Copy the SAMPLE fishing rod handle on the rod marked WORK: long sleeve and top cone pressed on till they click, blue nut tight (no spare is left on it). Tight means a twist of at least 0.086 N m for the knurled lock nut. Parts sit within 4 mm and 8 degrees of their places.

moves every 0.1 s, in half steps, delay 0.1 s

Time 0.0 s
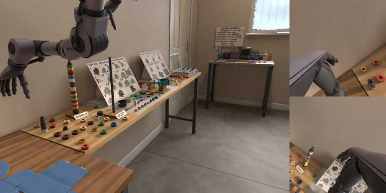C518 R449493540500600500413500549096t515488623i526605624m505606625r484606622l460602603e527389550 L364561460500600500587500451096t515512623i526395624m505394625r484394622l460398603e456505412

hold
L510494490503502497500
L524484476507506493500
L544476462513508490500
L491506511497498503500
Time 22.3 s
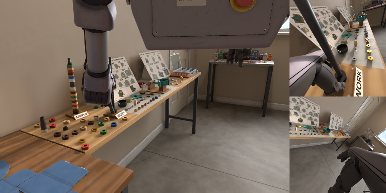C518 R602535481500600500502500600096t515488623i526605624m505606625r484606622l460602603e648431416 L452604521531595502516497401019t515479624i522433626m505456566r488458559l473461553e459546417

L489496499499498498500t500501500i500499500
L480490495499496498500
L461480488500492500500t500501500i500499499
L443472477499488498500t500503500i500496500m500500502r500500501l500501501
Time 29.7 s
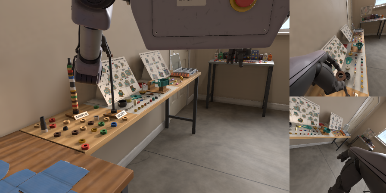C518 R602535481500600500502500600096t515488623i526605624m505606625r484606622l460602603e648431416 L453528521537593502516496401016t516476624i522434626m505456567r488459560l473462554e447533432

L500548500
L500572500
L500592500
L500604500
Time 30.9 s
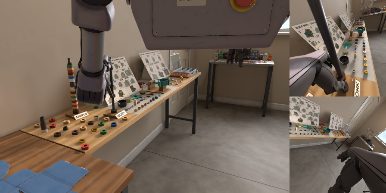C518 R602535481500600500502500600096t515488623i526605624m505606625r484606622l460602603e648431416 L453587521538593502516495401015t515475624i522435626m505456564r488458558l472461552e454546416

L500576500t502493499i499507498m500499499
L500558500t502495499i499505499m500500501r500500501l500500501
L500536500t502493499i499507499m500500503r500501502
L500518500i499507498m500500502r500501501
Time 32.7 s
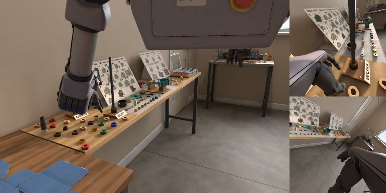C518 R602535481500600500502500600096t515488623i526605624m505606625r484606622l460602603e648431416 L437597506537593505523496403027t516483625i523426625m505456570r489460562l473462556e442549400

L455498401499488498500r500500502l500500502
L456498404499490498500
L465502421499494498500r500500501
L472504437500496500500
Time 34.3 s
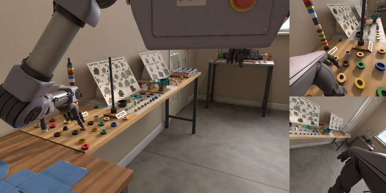C518 R602535481500600500502500600096t515488623i526605624m505606625r484606622l460602603e648431416 L421603474536593509533496406034t515488625i523421625m505456574r489460566l473462559e421541367

L499530504t500489500i499510500
L499524502t500489500i499510500
L500516500t500492500i500504500
Lt500497500i500503500
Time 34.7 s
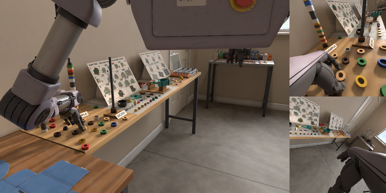C518 R602535481500600500502500600096t515488623i526605624m505606625r484606622l460602603e648431416 L421608475536593509533496406017t515476625i522432625m505456574r489460566l473462559e424543369

Lt500500499
Lt500495499i500506499m500500499r500500499l500500499
Lt500490498i499510498m500500497r500500497l500500497
Lt500488498i499511497
L501492502m500500497r500500497
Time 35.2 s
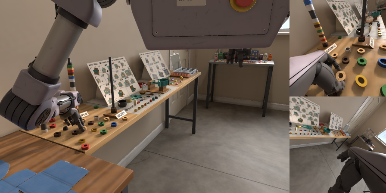C518 R602535481500600500502500600096t515488623i526605624m505606625r484606622l460602603e648431416 L421608475536593509533496406015t516476624i522435625m505456572r489460564l473462557e424543369

L501478502t500487497i499510497m500500497r500500497l500500498
L504454505t501490498i499508498m500500497l500500498
L504434507t502494499i499505499m500500497r500500497l500500498
L508412512500504500500t503495499i500504499m500500497l500499498
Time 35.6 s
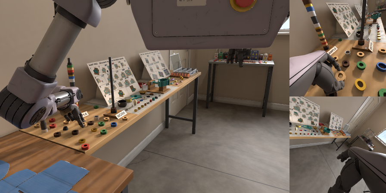C518 R602535481500600500502500600096t515488623i526605624m505606625r484606622l460602603e648431416 L422599476536593509533496406014t514475624i522435625m505456568r489460560l473462555e420540368

L512398520t503494499i500505499r500499498
L515390525499506498500i500506498
L518394526499506498500t501493499m500499499r500499499l500499499
L518392528500508500500i499508498r500499499
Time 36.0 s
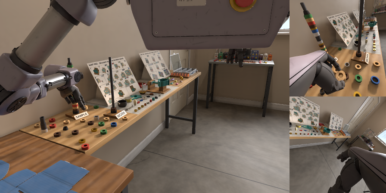C518 R602535481500600500502500600096t515488623i526605624m505606625r484606622l460602603e648431416 L425576480537593507530496405015t516475624i522434625m505456566r488459559l473461553e409530371

L519394530500508500500t501490498i499510498m500499498l500499499
L519394532499508498500t501488497i499511497r500499498l500500499
L522394533499508498500m500500498
L523398535500508500500t501491498i499508498l500500499
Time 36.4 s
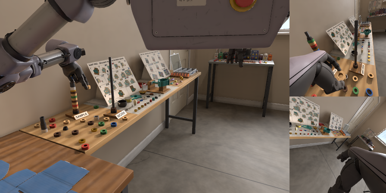C518 R602535481500600500502500600096t515488623i526605624m505606625r484606622l460602603e648431416 L429553487537593505524496403015t515474624i522435626m505455564r488458557l472460552e401521380

L526400538500508500500t502493499i499506498
L530404546500506500500t502495499i499505499m500500501r500500501l500500501
L536410554500506500500m500501503r500501502
L546426568500506500500m500501504r500501503l500501502
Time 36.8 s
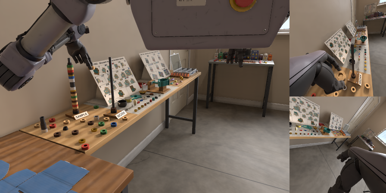C518 R602535481500600500502500600096t515488623i526605624m505606625r484606622l460602603e648431416 L435533496537593504520496402015t515475624i522434626m505455564r488458557l472460552e409527398

L554442578500506500500t501495499i499505499r500501503l500501502
L556468580t501496500m500500502
L553486576i500504499m500500502r500500502l500500502
L545502562498502501500
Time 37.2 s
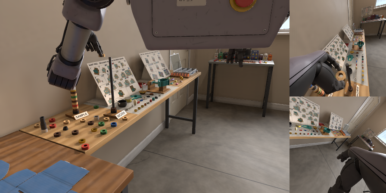C518 R602535481500600500502500600096t515488623i526605624m505606625r484606622l460602603e648431416 L447524513538593503517496402015t516475625i522434626m505456568r488459560l473461554e436533426

L535508548t501497499i500503499m500500502r500500502
L522508533m500500502r500501502l500501501
L514506521t500497499i500502499l500501502
Lt500496499i500503499m500500502
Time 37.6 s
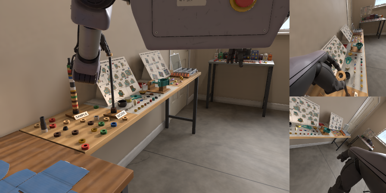C518 R602535481500600500502500600096t515488623i526605624m505606625r484606622l460602603e648431416 L453525520538593501516495401016t516476624i522434626m505456570r489460563l473462556e447532433

Lt500494499i499505499m500501500l500500501
L500500500m500500499r500500499l500500499
Lt501494499i499506499m500500497r500499498l500499498
hold
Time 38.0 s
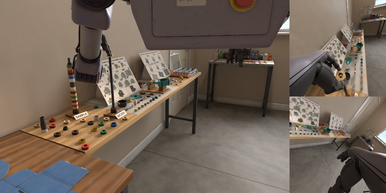C518 R602535481500600500502500600096t515488623i526605624m505606625r484606622l460602603e648431416 L453525521538593502516495401015t515475624i522434626m505456570r489459562l473462556e447532433

L498502501r500499498
L498506499
L498512499
L499518498
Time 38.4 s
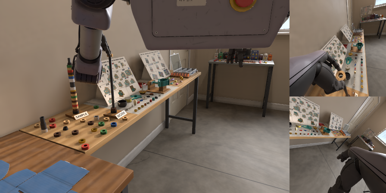C518 R602535481500600500502500600096t515488623i526605624m505606625r484606622l460602603e648431416 L452527521538593502516495401015t515475624i522434626m505456568r488458560l473461555e447532433

L500538500
L500562500
L500588500
L500606500
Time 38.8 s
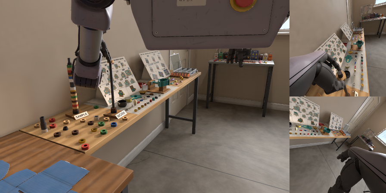C518 R602535481500600500502500600096t515488623i526605624m505606625r484606622l460602603e648431416 L452539521538593502516495401015t515475624i522434626m505456568r488458560l473461555e448537427

L500612500t501495499r500500501
L500612500i499504499
L500612500t501496499
L500616500m500500501r500501501
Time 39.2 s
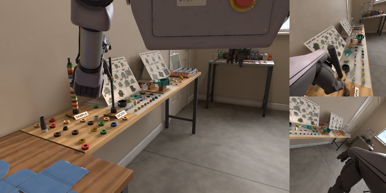C518 R602535481500600500502500600096t515488623i526605624m505606625r484606622l460602603e648431416 L452564521538593501516495401015t515475624i522434626m505456568r488458561l473461555e450543419

L500612500t501495499
L500612500t501493499i499506498
L499602498t501491499i499508498m500500498r500499498l500500499
L500588500t501490498m500500497l500500498
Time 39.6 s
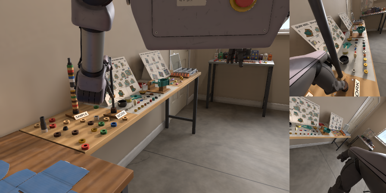C518 R602535481500600500502500600096t515488623i526605624m505606625r484606622l460602603e648431416 L452587521538593501516495401015t515475624i522434626m505456569r489459561l473461555e454546416

L500566500t502490498i499509498r500499497
L500544500t502492499i499508498m500500497r500499497l500499498
L500520500t502495499i500506498m500499499r500500498
Lt501496499i499505498m500499500r500500501l500500501
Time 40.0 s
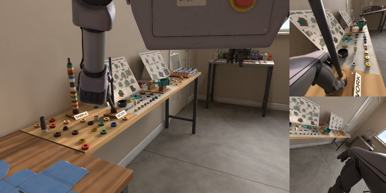C518 R602535481500600500502500600096t515488623i526605624m505606625r484606622l460602603e648431416 L452597521538593502516495401015t516475625i522434626m505456565r488458557l472460553e455546416

Lt501496499i500504499m500500502r500501502
L500500500m500500503r500501503l500501502
Lm500500502
L498500501t500499500i500501500m500500499r500500499l500500499
L496500499t500501500i500500499m500500498r500499498
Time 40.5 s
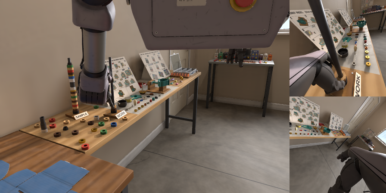C518 R602535481500600500502500600096t515488623i526605624m505606625r484606622l460602603e648431416 L452597521538593502516495401015t516475624i522434626m505456568r488459560l473461555e455546416

L485498498i500499500
L472496496500498500500t500501500
L449492483500492500500t500501500i500499500
L430490468500486500500t499504500i500495500m500500503r500501503l500501503
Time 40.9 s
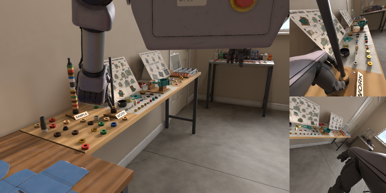C518 R602535481500600500502500600096t515488623i526605624m505606625r484606622l460602603e648431416 L448597520538593502517496402017t516477625i522433626m505456566r488458558l473461553e451546415

L419490448500476500500t499507500i501492500m500500506r500501505l500501504
L412490438500468500500t499510500i501489500m500500506r500501505l500501505
L416492432500464500500t500508500i501491500m500500505r500501504
L422492437500464500500r500501503l500500502
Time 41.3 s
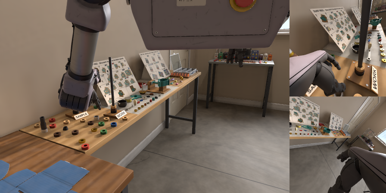C518 R602535481500600500502500600096t515488623i526605624m505606625r484606622l460602603e648431416 L430595509536593509536495407030t515485625i523423626m505456572r489459563l473462558e439548400

L423494443500462500500i500497500
L423496449500462500500t500501500m500500501l500500501
L420498458500462500500
L414500468500462500500
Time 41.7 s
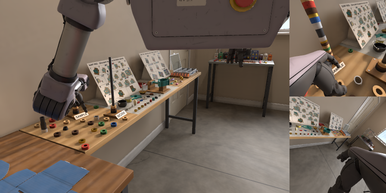C518 R602535481500600500502500600096t515488623i526605624m505606625r484606622l460602603e648431416 L413593498532593519560495420035t515488625i524419626m505456574r489460566l473462559e428545387

L403502482500462500500
L401504495501464502500
L401508510501468502500
L405512517500472500500
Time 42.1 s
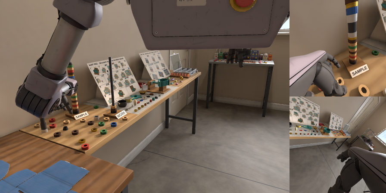C518 R602535481500600500502500600096t515488623i526605624m505606625r484606622l460602603e648431416 L392594495526593527580496440035t515488625i524419626m505456574r489460566l473462559e423541389

L417514522500482500500
L436514523499492502500
L457516518
L473518514
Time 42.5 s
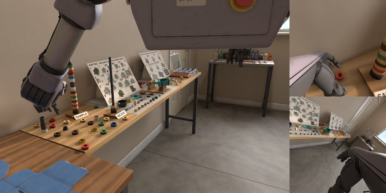C518 R602535481500600500502500600096t515488623i526605624m505606625r484606622l460602603e648431416 L376597499523593530586495449035t515488625i524419626m505456574r489460566l473462560e422538400

L487518506
L496516501
L500512500
L502508501
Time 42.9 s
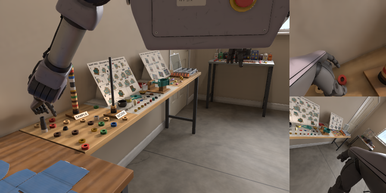C518 R602535481500600500502500600096t515488623i526605624m505606625r484606622l460602603e648431416 L373600500522593530586496449035t515488625i524419626m505456574r489460566l473462560e424538404

hold
hold
hold
L498510501t500496500i500503500
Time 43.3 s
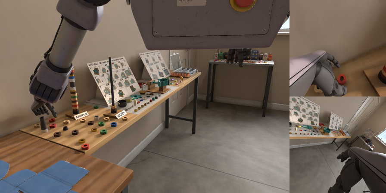C518 R602535481500600500502500600096t515488623i526605624m505606625r484606622l460602603e648431416 L373601501522593530586496449035t515488625i524419626m505456574r489460566l473462560e424538404

L499520502t500493500i500507500
L501528504t500490500i499510500
L501532502t500489500i499511500
L501524502t500500499i500501500
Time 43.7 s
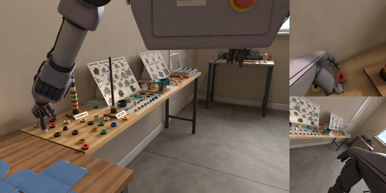C518 R602535481500600500502500600096t515488623i526605624m505606625r484606622l460602603e648431416 L373606501522593530586496449021t515479625i523429626m505456574r489460566l473462560e426538408

L500514500t500495499i499506499m500500499r500500499l500500499
L500506500t500499500i500502500m500501500r500500501l500501500
Lt500497500i500504500
Lt500496500m500500501r500500501l500500501
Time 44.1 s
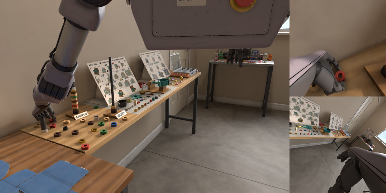C518 R602535481500600500502500600096t515488623i526605624m505606625r484606622l460602603e648431416 L373608501522593530586496449017t515477624i522433625m505457574r489460566l473463560e427538409

Lt500497500i500502500
Lt500493499i499506499m500500498r500500498l500499499
L502492499t500489498i499510497m500500497r500500497l500500497
L503480497t500488497i499510497m500500497
L509460493502502499500t501490498m500500497r500500497l500500497
L516444489502504499500t502494499i500505499m500500497r500500497
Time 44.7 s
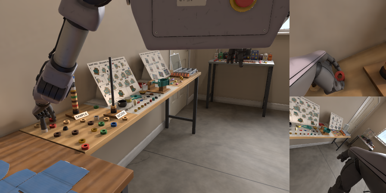C518 R602535481500600500502500600096t515488623i526605624m505606625r484606622l460602603e648431416 L374605501522593530586496449014t514475624i522435625m505456571r489460564l473462557e425538405

L529426484500510500500m500500497l500500498
L542414480500514500500t502493499i499506499m500500497r500500497l500500498
L550408479499520498500t502492499i500508498m500500497l500500498
L555410482499524498500t501491498i499509497m500500497r500499497l500499498
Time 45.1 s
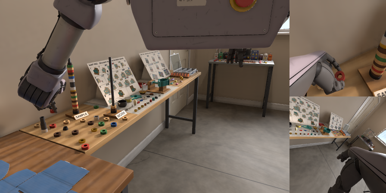C518 R602535481500600500502500600096t515488623i526605624m505606625r484606622l460602603e648431416 L381589497524593529582497443014t515475624i522434626m505456568r489460560l473462555e416536390

L558410485499526498500m500500497l500499498
L561412489499528498500t501492498i499508498r500499498
L561412495499530498500t502491498m500499498r500499499l500499498
L563408503499532498500t502489498i499510498r500499499
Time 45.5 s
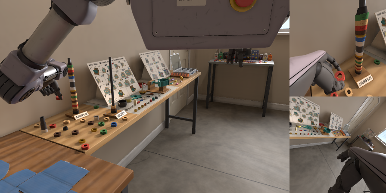C518 R602535481500600500502500600096t515488623i526605624m505606625r484606622l460602603e648431416 L394570494529593524570497428014t514475624i522435625m505456564r488459557l473461552e405526382

L562412512499532498500i499511497r500499499l500499499
L562412520499532498500t502490498i499510497r500499499
L559414531499532498500t502493499i499507498r500499499
L559416539499532498500t502495499i499505498r500499500
